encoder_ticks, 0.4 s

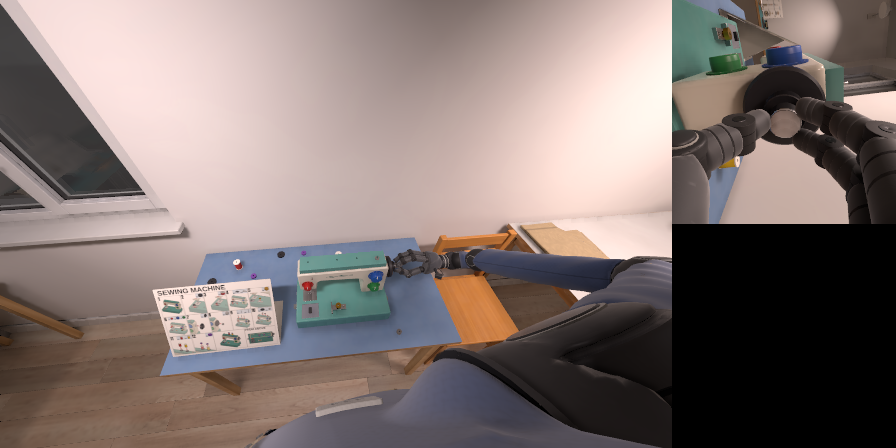R joints 9 70 -52 81 -7 72 47, 556 -476 939, 25 97 -1, 18 -4 98, 19, tips 0 -23 177, 15 19 178, -15 19 178. Torso joints 927. Base. Head -20 45. Camera 131 -39 1745, 66 -24 -71, -34 -94 -1
2147,2846,1455,2969,1968,2872,2588,19,0,-23,177,15,19,178,-15,19,178,927,0,0,2048,1820,2559

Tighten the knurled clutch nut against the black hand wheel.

2081,2813,1607,2958,1732,2859,3033,5,0,-11,173,15,14,176,-15,14,176,927,0,0,2048,1821,2559
